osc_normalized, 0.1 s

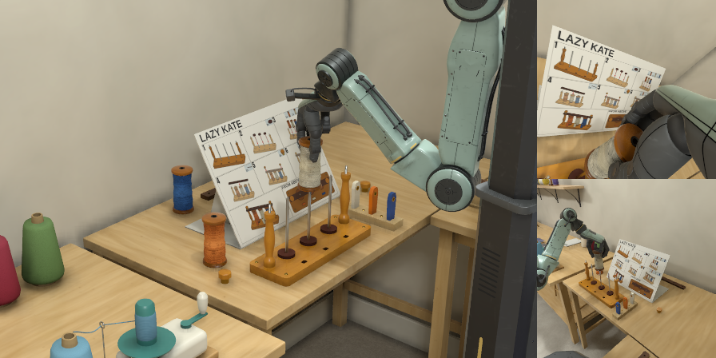R 443 99 265, 1 0 -100, 90 -45 1, 40, tips 20 25 149, 31 84 150, 8 84 150, -14 51 67. Base. Camera -1031 1343 1013, 73 -56 -39, -60 -80 1

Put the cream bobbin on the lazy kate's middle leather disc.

[0.000, 0.000, -0.082, 0.000, 0.000, 0.000, 0.56, 0.000, 0.000, 0.000, 0.000, 0.000, 0.000, 0.000, 0.000, 0.000, 0.000, 0.000, 0.000, 0.000, 0.000, 0.000]
